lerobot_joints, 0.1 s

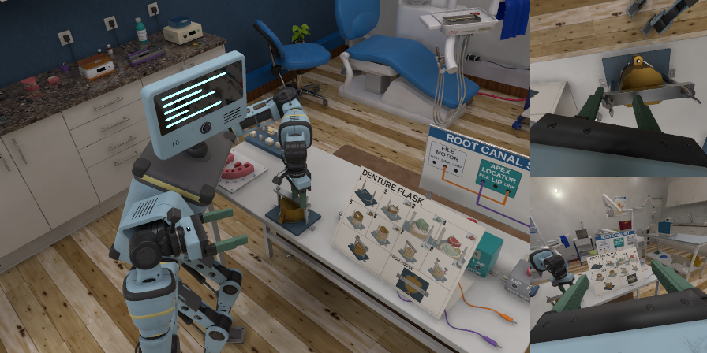R joints 50 60 59 138 -78 83 11, 326 -369 1274, 87 48 -7, 48 -86 13, 110. L joints 133 28 -95 114 -78 87 -64, 426 78 972, 1 0 -100, -52 86 0, 52. Torso joints 389. Base. Camera 568 -1071 1969, -17 78 -61, 98 15 -9
{"right_j1.pos": 49.5, "right_j2.pos": 60.3, "right_j3.pos": 59.0, "right_j4.pos": 138.1, "right_j5.pos": -77.7, "right_j6.pos": 83.4, "right_j7.pos": 10.8, "right_grip.pos": 100, "left_j1.pos": 132.6, "left_j2.pos": 27.8, "left_j3.pos": -95.2, "left_j4.pos": 113.5, "left_j5.pos": -78.3, "left_j6.pos": 86.5, "left_j7.pos": -64.1, "left_grip.pos": 47, "t1.pos": 388.6, "forward.pos": 0.0, "left.pos": 0.0, "turn_left.pos": 0.0}

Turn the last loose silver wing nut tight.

{"right_j1.pos": 49.6, "right_j2.pos": 60.4, "right_j3.pos": 59.0, "right_j4.pos": 138.2, "right_j5.pos": -77.6, "right_j6.pos": 83.4, "right_j7.pos": 11.0, "right_grip.pos": 100, "left_j1.pos": 133.2, "left_j2.pos": 29.9, "left_j3.pos": -95.2, "left_j4.pos": 118.2, "left_j5.pos": -78.0, "left_j6.pos": 86.1, "left_j7.pos": -55.6, "left_grip.pos": 47, "t1.pos": 388.7, "forward.pos": 0.0, "left.pos": 0.0, "turn_left.pos": 0.0}
